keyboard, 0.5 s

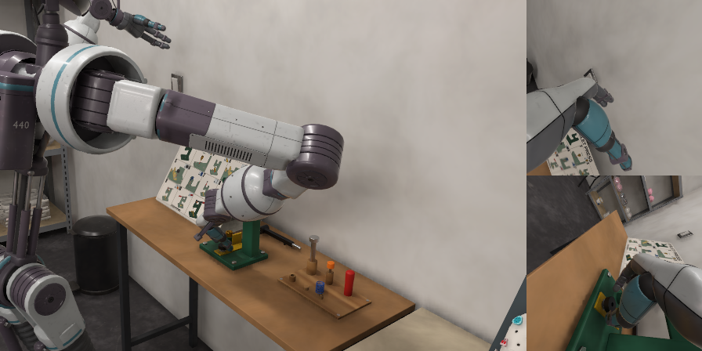R -99 791 1587, 39 85 36, -62 -5 78, 31, tips 17 20 153, 22 87 155, 9 54 92. L -362 194 2083, 96 27 -9, 4 -44 -90, 119, tips 21 14 152, 30 -130 154, 6 -130 154. Base. Camera 837, 2 33 94, 100 -5 0

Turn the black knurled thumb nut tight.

R> d17 f1 s11 x8 index 0 1 0
